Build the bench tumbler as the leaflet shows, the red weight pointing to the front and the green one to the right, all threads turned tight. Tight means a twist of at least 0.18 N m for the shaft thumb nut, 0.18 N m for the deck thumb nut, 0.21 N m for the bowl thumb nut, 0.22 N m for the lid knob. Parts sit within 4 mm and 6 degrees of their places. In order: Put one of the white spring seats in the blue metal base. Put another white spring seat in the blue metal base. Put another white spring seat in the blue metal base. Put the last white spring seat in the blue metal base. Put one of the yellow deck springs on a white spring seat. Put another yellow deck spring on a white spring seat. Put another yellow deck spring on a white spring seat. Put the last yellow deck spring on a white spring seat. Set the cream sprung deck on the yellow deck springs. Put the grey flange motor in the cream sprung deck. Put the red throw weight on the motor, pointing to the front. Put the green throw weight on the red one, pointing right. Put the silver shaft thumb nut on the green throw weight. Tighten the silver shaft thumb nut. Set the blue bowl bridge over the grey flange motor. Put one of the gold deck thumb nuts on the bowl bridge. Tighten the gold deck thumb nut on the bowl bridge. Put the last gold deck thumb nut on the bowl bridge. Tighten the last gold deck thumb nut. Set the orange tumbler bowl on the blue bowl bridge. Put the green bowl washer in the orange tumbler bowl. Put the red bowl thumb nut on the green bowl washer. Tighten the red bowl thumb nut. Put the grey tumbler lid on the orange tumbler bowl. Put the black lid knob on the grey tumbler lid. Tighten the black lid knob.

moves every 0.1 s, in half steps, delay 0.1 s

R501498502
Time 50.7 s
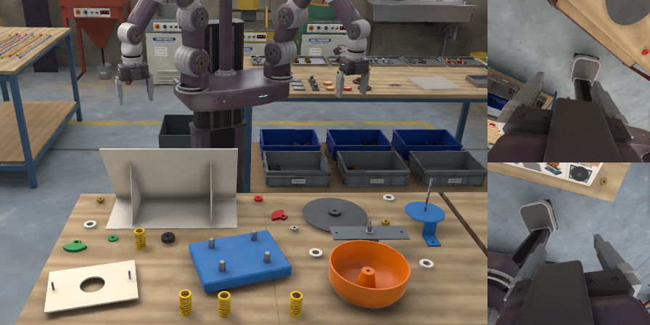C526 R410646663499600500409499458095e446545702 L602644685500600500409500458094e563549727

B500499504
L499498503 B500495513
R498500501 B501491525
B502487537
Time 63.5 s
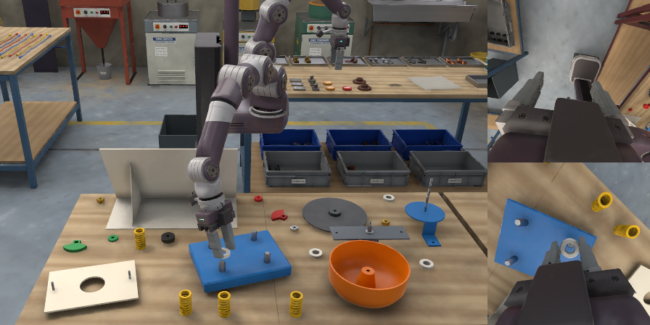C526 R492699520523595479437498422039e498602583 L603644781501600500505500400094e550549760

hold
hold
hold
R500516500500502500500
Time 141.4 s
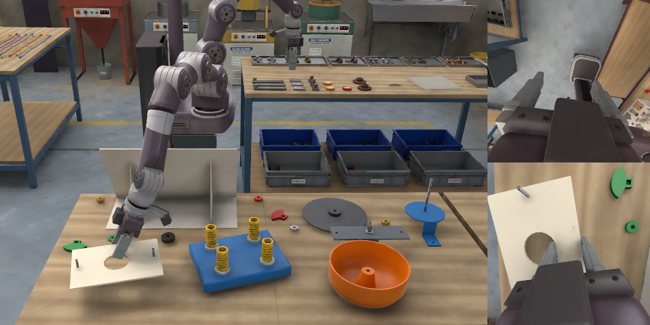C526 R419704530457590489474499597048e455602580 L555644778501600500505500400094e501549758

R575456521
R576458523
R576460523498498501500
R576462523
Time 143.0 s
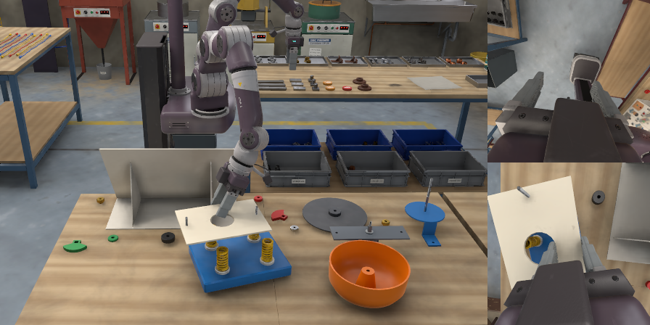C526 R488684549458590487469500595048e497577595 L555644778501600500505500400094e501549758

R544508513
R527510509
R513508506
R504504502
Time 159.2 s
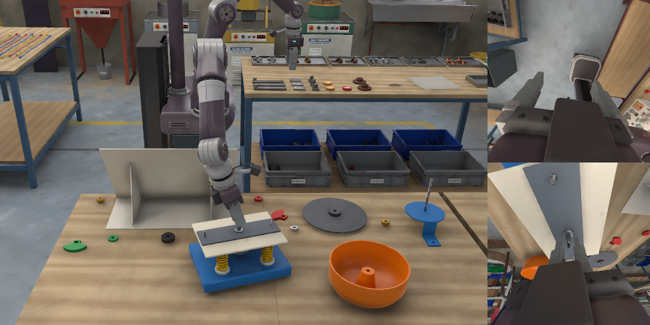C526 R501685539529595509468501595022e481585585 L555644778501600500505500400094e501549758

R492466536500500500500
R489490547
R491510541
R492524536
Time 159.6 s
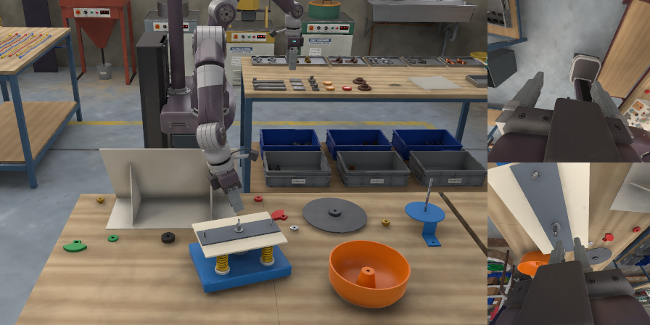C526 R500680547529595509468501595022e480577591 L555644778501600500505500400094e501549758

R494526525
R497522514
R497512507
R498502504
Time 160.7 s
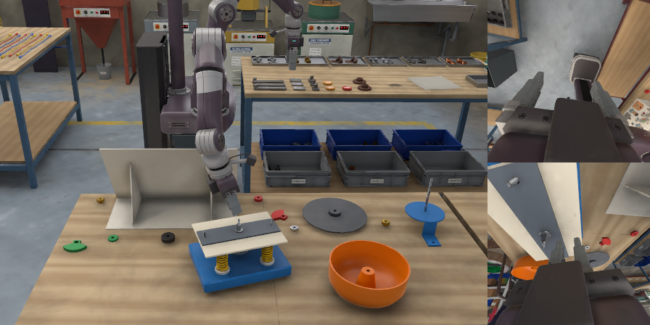C526 R499685551529595509468501595022e479578591 L555644778501600500505500400094e501549758

hold
B498501495
B493505482
B486511465
R493496504 B481516450
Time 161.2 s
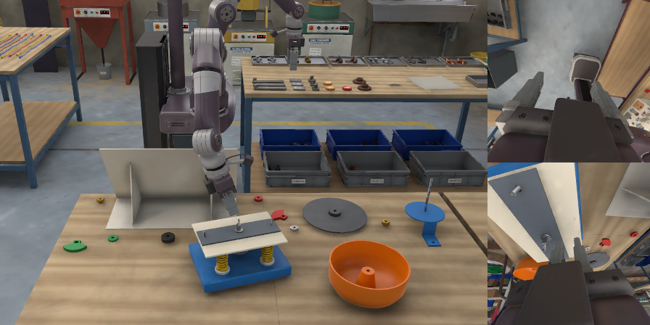C526 R495686551529595509470501595022e475578591 L556645776500600500502500400094e501549757

B478518442
B478518442
B481516449
B486512462
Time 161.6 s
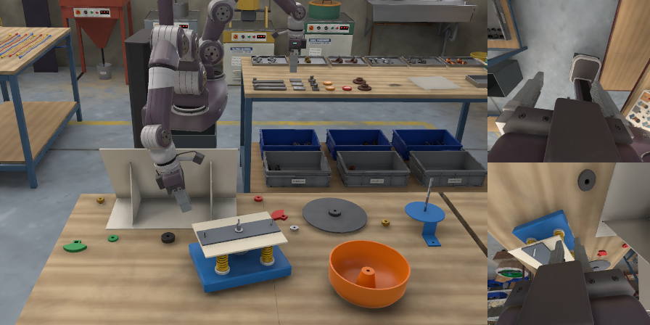C526 R459685555530595503486501599022e448578597 L557644767501600500486500401094e501549757

B492506480
hold
hold
hold
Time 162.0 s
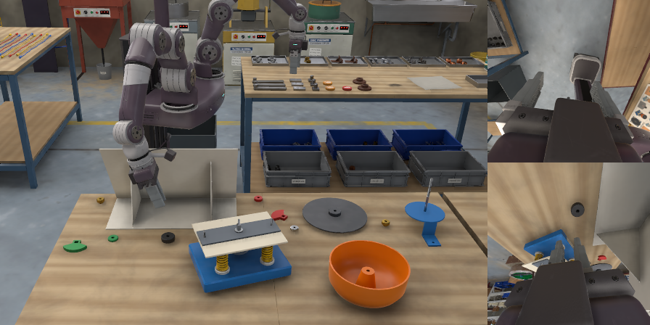C526 R445685558531595501493501600022e436578601 L558644763501600500479500402094e501549757

hold
hold
hold
hold
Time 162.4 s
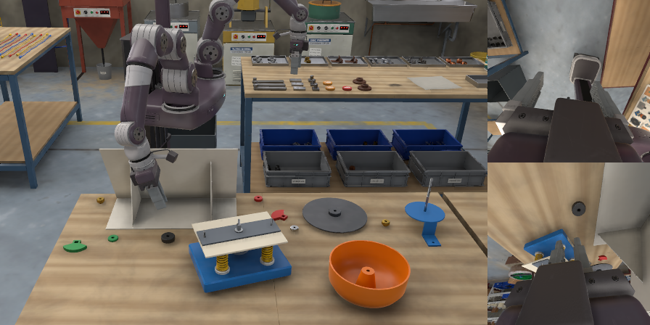C526 R445685558530595501493501600022e437578601 L559644762501600500479500402094e501549757

hold
R504498502500498500540
R526494512502494503540
R552492522502488506540
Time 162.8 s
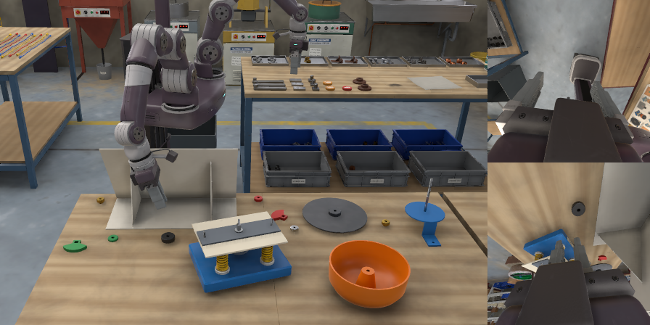C526 R446685558530595502493501600026e437578601 L559644763501600500479500402094e501549757

R573492529501480509515
R589494536502476511500
R595498537502476511500
R596502536500476512500
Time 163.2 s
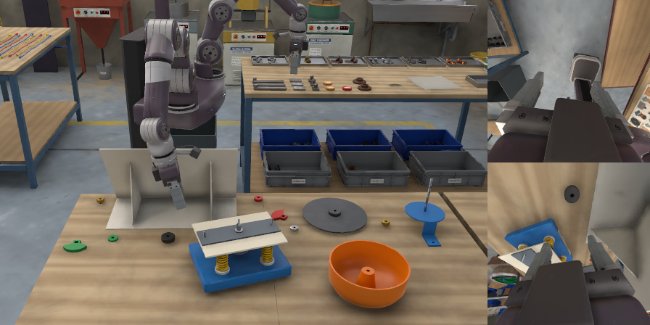C526 R461684564523597507479498598073e448575603 L558644763501600500479500402094e501549757

R596506536499474510500
R594510535498474508500
R594514535498476508500
R594518535497476507500
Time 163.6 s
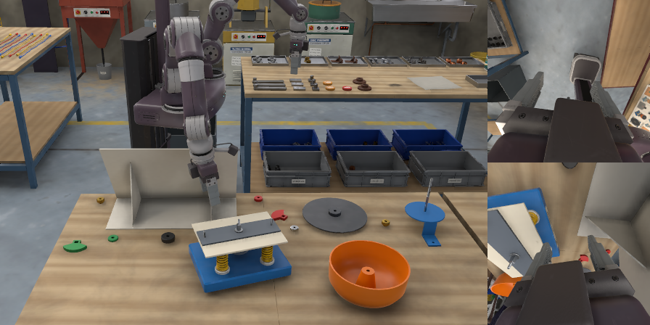C526 R483686571513599509461496592073e464574605 L559644763501600500479500402094e501549757

R592520534494474506500
R591524535494474506500
R590528540496474505500
R584530546495476503500
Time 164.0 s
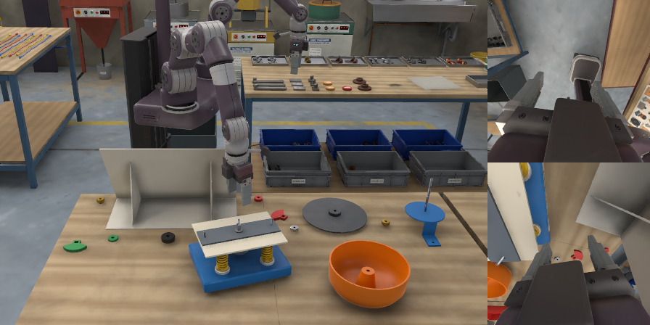C526 R504691579504600508444496583073e480578609 L559644763501600500479500402094e501549757

R576532556494476502500
R570534562493476500500
R568538566493476500500
R564540564493478500500
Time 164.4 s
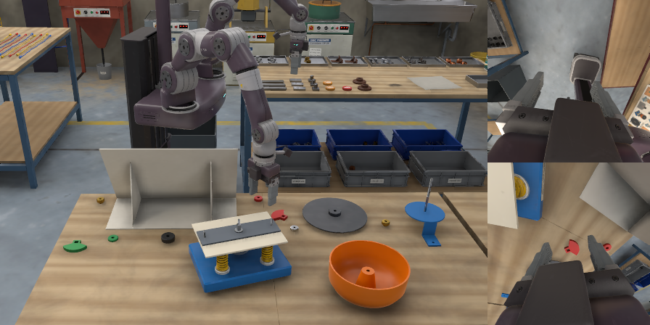C526 R522699591500600504430498571073e495584616 L559644763501600500479500402094e501549757

R555542553494482499500
R539542539497486499500
R521532522499490498500
R508520509
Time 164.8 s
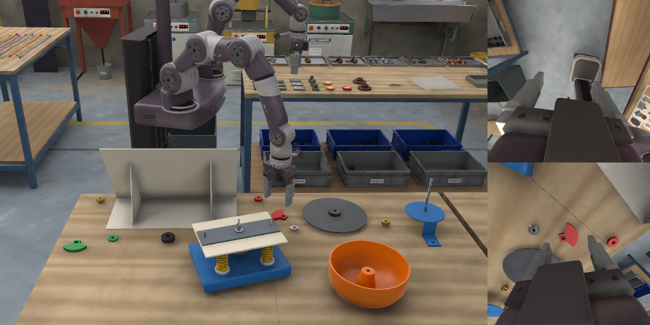C526 R534708602499600499420500560073e505591623 L559645763501600500479500402094e501549757

R502512503
R499508503
hold
hold
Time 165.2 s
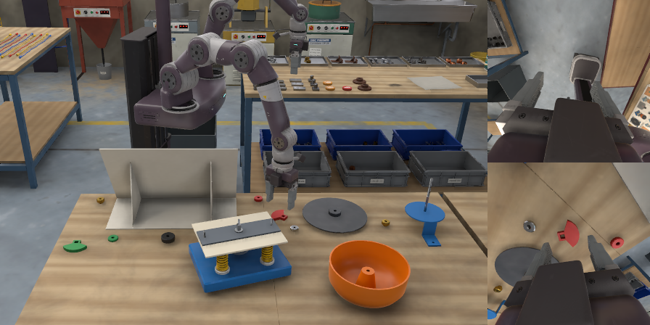C526 R536712604500600499419500559073e507594623 L559644763501600500479500402094e501549757

hold
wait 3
R497500499
hold
hold
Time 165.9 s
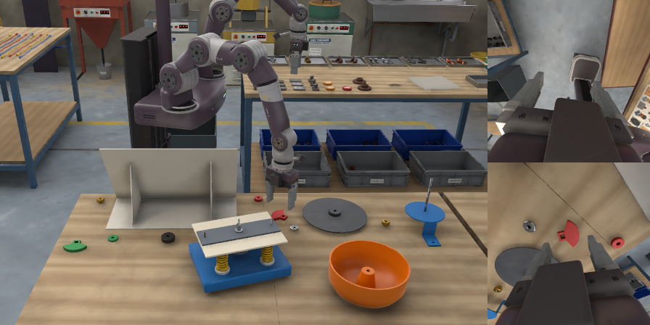C526 R536712604500600499419501559073e507594623 L559644763501600500479500402094e501549757

hold
R498524501500498500500
R498546501
R500544500
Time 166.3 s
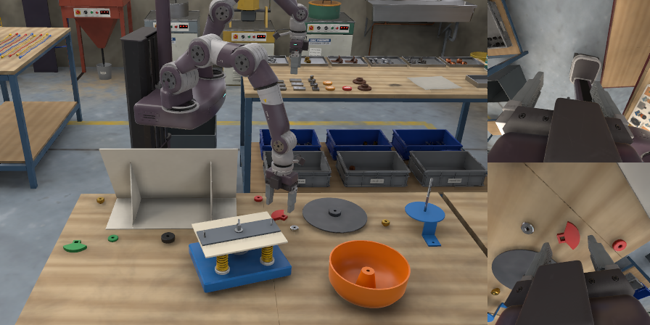C526 R536716604500600499419500558073e508596623 L559644763501600500479500402094e501549757

R500532500
R498520501
R497512502
hold
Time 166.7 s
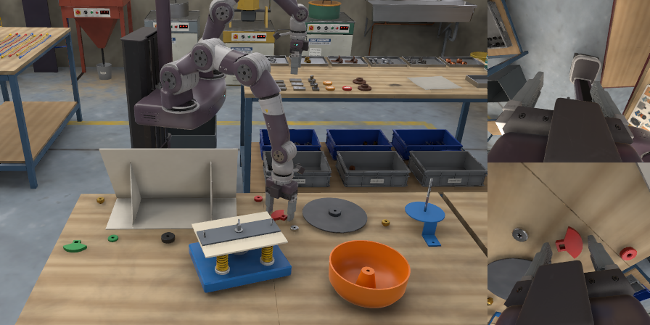C526 R536723603500600499419500558073e509603621 L559644763501600500479500402094e501549757

hold
hold
R498498501500500500460
R498498501500500500460
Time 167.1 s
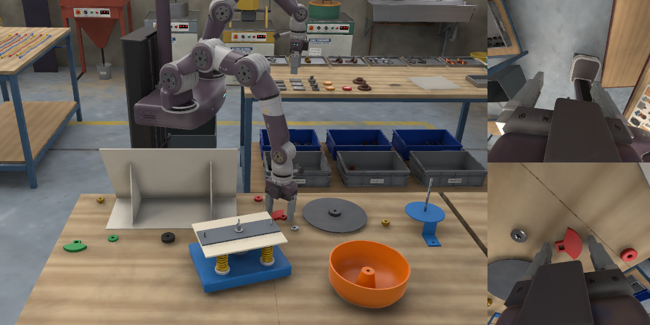C526 R536723604500600499419500558068e510604621 L559644763501600500479500402094e501549757

R497498499500500500460
R497498499500500500490
R496486498500502500490
R495462492500502500490
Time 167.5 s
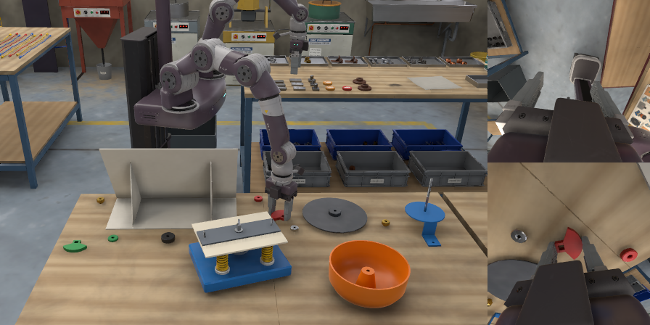C526 R536723603500600499419500558051e509604621 L559644763501600500479500402094e501549757

R485440476500506500500
R473428458500512500500
R467424445500516500500
R464424440500518500500
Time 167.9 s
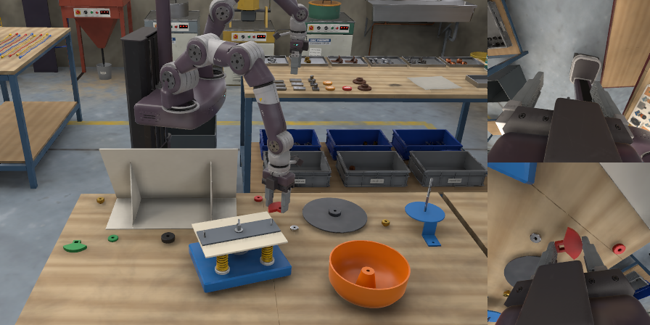C526 R532710596501600499423501563051e505595619 L559644763501600500479500402094e501549757

R461428439501520502500
R462428436498520501500
R460432433498520501500
R457440428501520502500
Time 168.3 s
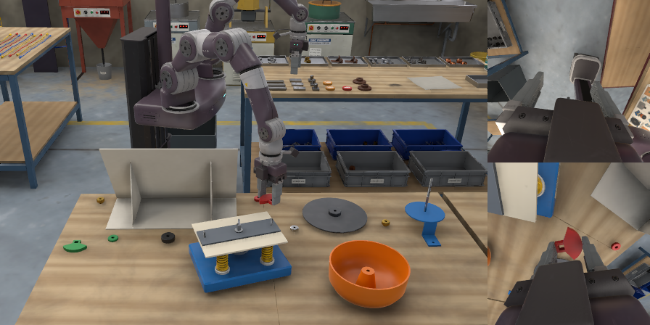C526 R524694582501600499433501574051e495584615 L559644763501600500479500402094e501549757

R453450423501522502500
R453460418498524501500
R451464420498524501500
R451460420498524501500
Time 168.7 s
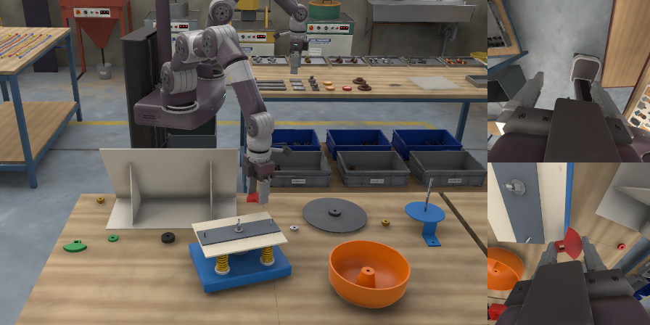C526 R513684565500600500447500585051e486580609 L559644763501600500479500402094e501549757

R452462421498524501500
R453466423498522501500
R460478438498518501500
R472494456498514501500
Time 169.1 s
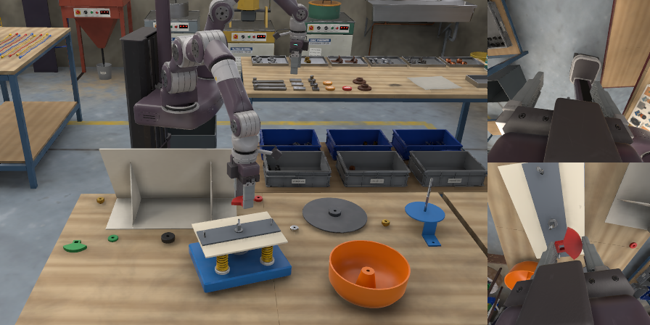C526 R503676548499600499463500593051e479582602 L559644763501600500479500402094e501549757

R485504476500508500500
R494506490
R496504498497502499500
R496504500
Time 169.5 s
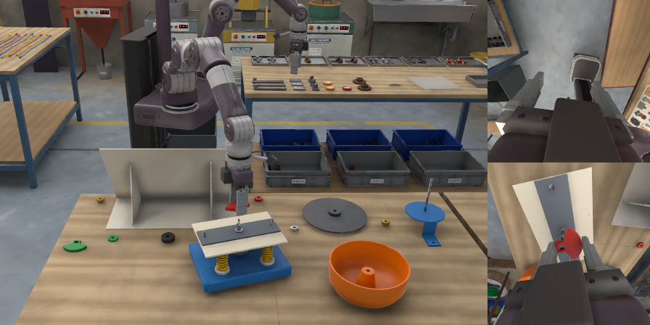C526 R500678542499600500468500595051e477586598 L559644763501600500479500402094e501549757

hold
hold
hold
hold
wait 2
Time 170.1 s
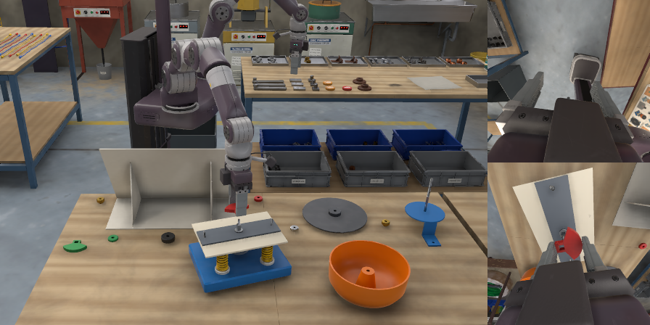C526 R500678542499600499468501595051e477586597 L559644763501600500479500402094e501549757

hold
R499496506
hold
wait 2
R499514503502500499500
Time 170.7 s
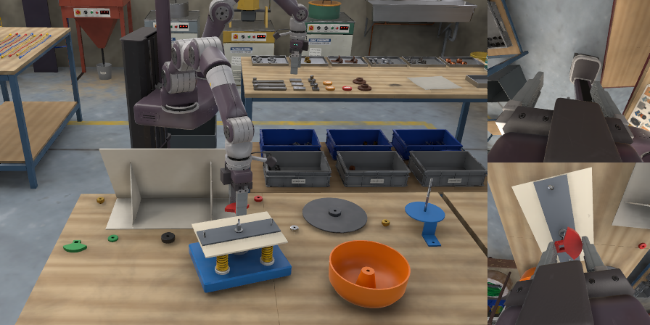C526 R500678542499600499468501595051e477586598 L559644763501600500479500402094e501549757

R498530504
R498528504
R498518504
R498512504
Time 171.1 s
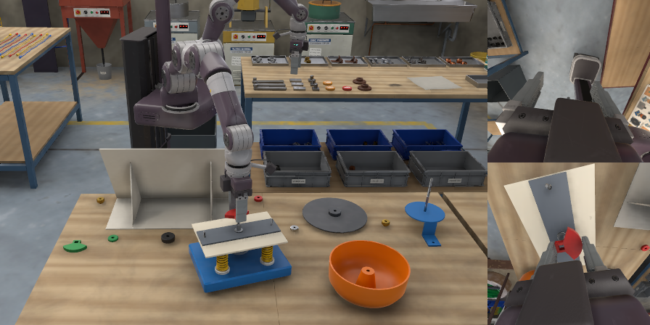C526 R500684542500600500468500595051e477589596 L559644762501600500479500402094e501549757

R498506504
R498502501
hold
hold
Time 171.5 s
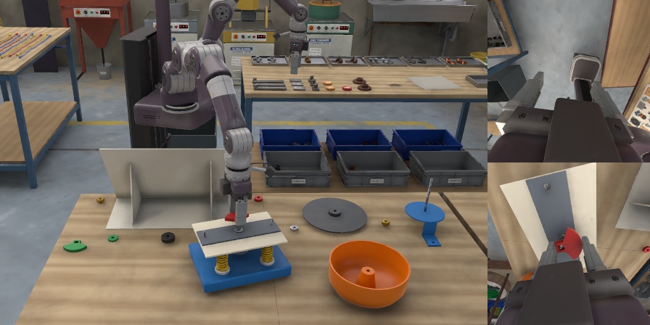C526 R500686542500600500468500595051e477591596 L559644763501600500479500402094e501549757

hold
hold
hold
R499498503
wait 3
R499498503
R499500503
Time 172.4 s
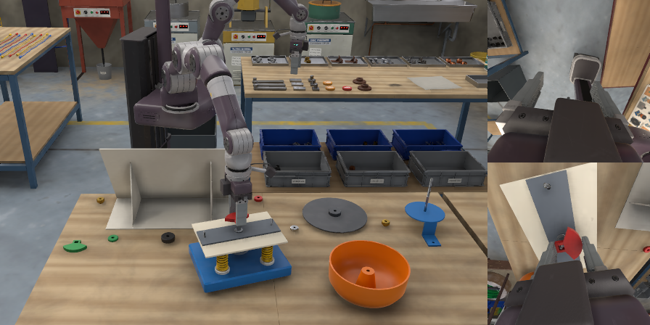C526 R500686542500600500468500595051e477591596 L559644763501600500479500402094e501549757

R498502501
R498504501
hold
R498498504
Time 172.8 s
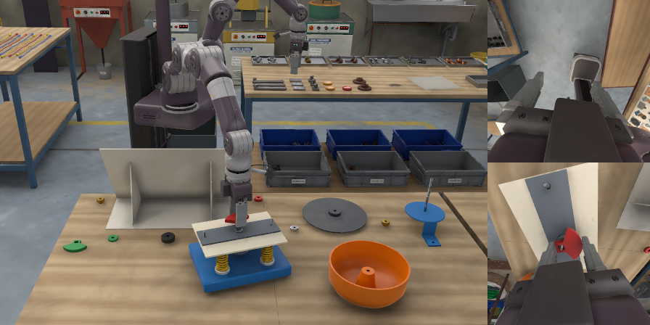C526 R500688542500600500468500595051e478592595 L559644763501600500479500402094e501549757

hold
R497500502
R498500501
R500500500
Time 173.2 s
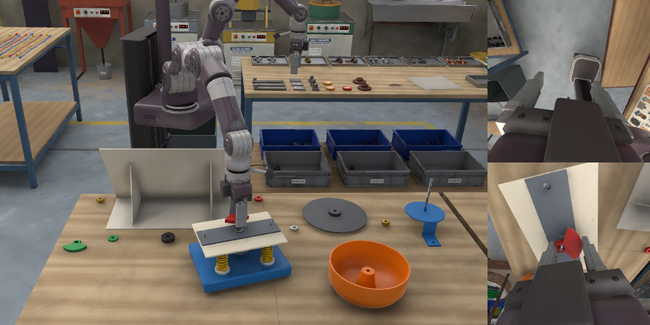C526 R500688542500600499468500595051e478592595 L559644763501600500479500402094e501549757

R501496502
R500496504
R500498504
R498502504
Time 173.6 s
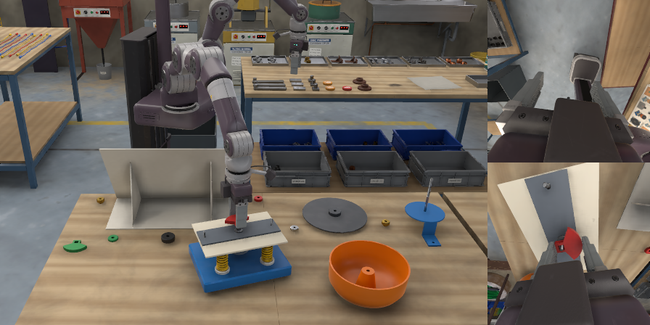C526 R500688542499600500468500595051e478592595 L559644762501600500479500402094e501549757

hold
hold
hold
R499504503
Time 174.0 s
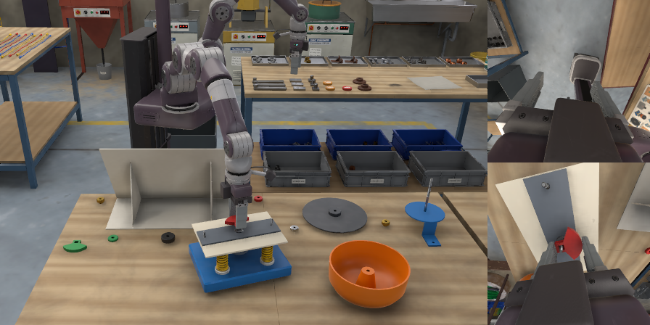C526 R500689542500600500468500595051e478593595 L559644763501600500479500402094e501549757

R499512503
R499514503
R499510503
R499504503
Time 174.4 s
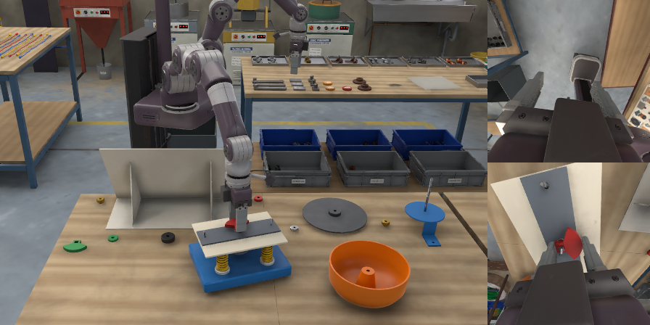C526 R500692542500600500468500595051e478594594 L559644763501600500479500402094e501549757

hold
hold
hold
R499500503500500500512
hold
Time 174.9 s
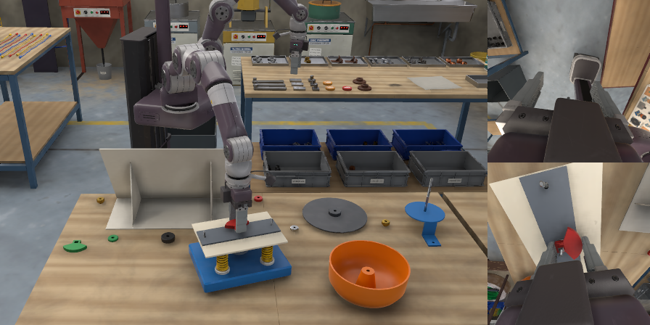C526 R500692542500600499468500595051e478595594 L559644763501600500479500402094e501549757

hold
hold
R495482503499498498500
R492456503499496498500
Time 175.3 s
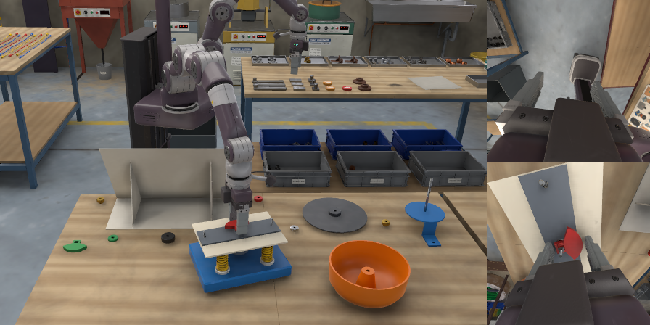C526 R500692542499600500468500595063e478595594 L559644763501600500479500402094e501549757

R483442504500490500510
R469442508502478499500
R447460510502464499500
R420488513503448498500
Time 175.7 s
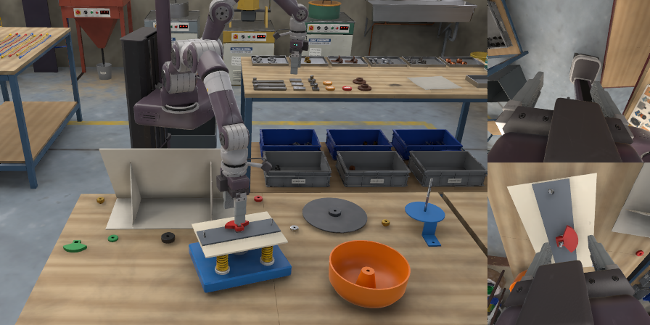C526 R497682543501600499459501591073e475587597 L559644763501600500479500402094e501549757

R405508515503438498500
R401516515502434496500
R399516517502432496500
R399510517500432496500
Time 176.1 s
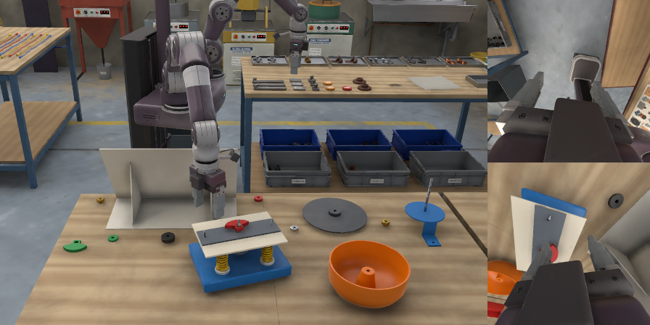C526 R477682545502600502424501565073e464582597 L559644763501600500479500402094e501549757

R399508517500432496500
R399508517500432496500
R399510517498432494500
R398512515497432492500
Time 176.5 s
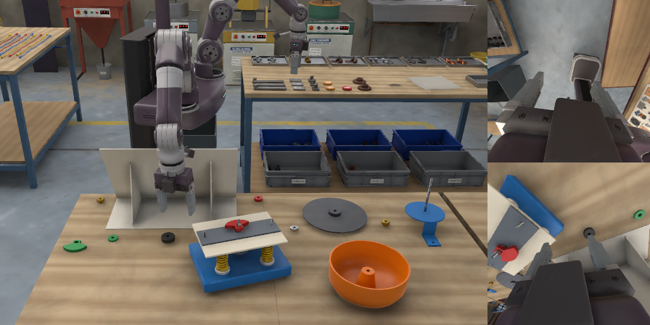C526 R455685549505600504402504517073e451581597 L559644763501600500479500402094e501549757

R400514514496432493500
R401518515494432494500
R401520515494432494500
R403522514493434493500
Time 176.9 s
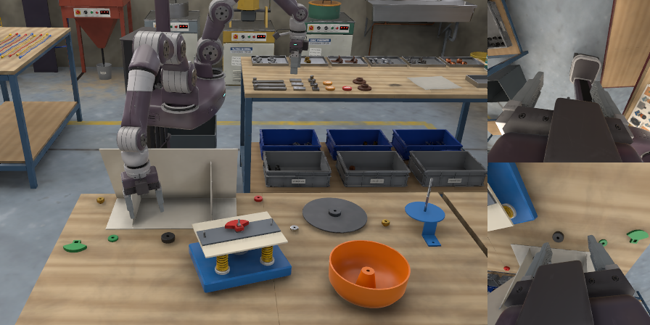C526 R433689552509600505407510465073e437583597 L559644763501600500479500402094e501549757

R404524513491434494500
R403528514490434495500
R403530514490434495500
R404530513490436495500
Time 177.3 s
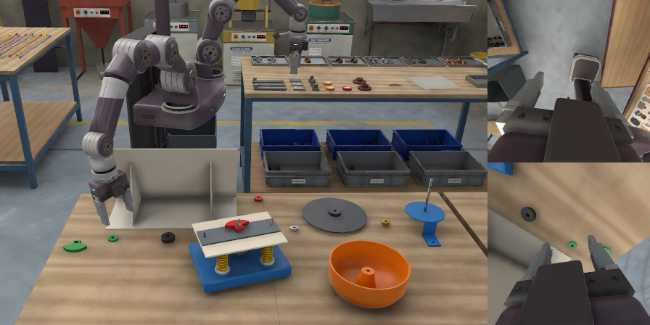C526 R411695555512599504437511424073e423589597 L558644763501600500479500402094e501549757

R406534512487436494500
R408536511485438495500
R417538510488446496500
R436538507489458498500
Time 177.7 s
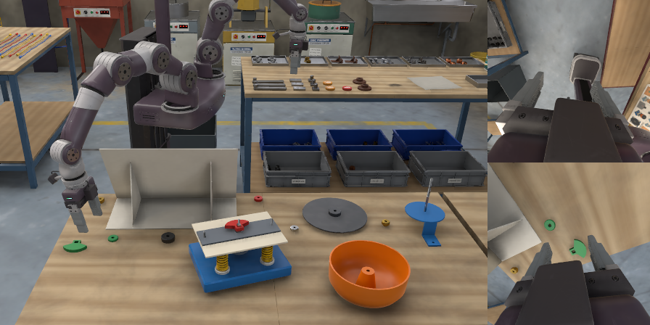C526 R390702557516599503481506402073e409600599 L558644763501600500479500402094e501549757

R461532506493472500500
R481524503497484502500
R491516501497494502500
R497508502498498501500
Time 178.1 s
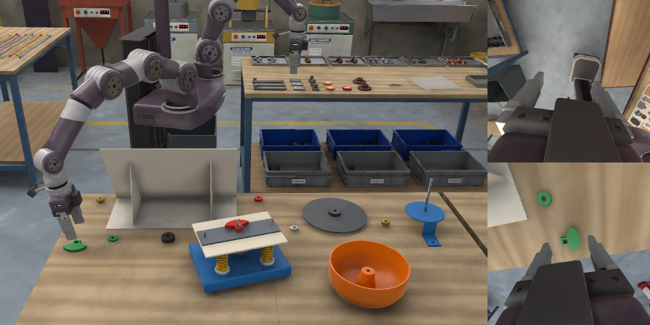C526 R380710558517599502505501400073e403610600 L558644763501600500479500402094e501549757

R499504503
hold
hold
hold
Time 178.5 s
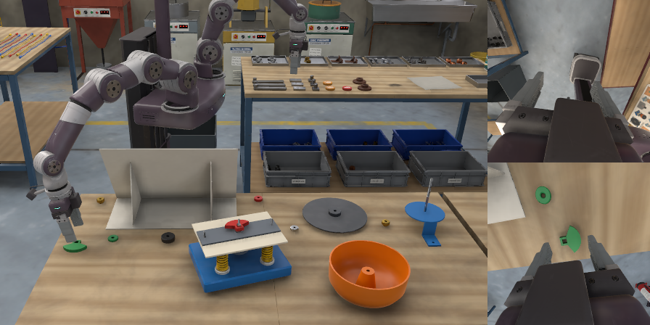C526 R379711559517599501505500400073e402611600 L558644763501600500479500402094e501549757

hold
hold
R504498500
hold
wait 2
